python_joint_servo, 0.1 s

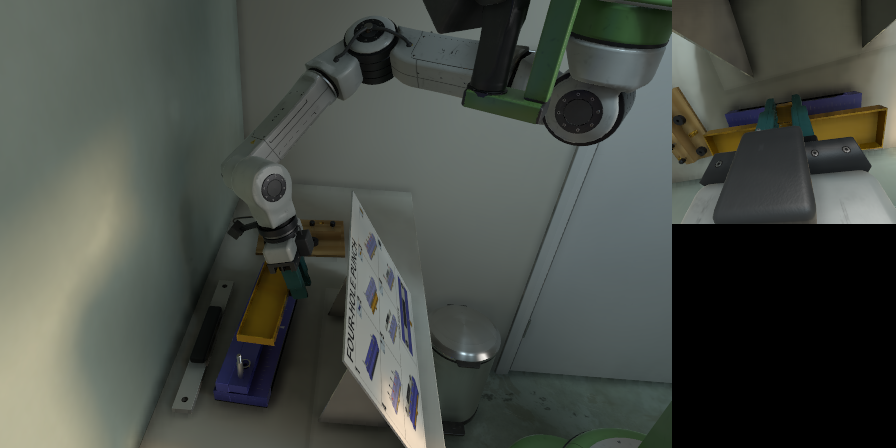R joints 6 94 -122 86 -69 70 48, 680 258 144, -27 -12 -96, -40 92 -1, 23. Torso joints 507. Base. Camera 303 832 769, 39 -72 -57, -86 -51 5
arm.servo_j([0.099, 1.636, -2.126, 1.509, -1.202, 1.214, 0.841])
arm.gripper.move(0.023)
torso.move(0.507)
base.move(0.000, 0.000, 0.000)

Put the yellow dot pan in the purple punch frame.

arm.servo_j([0.107, 1.601, -2.170, 1.568, -1.255, 1.146, 0.898])
arm.gripper.move(0.000)
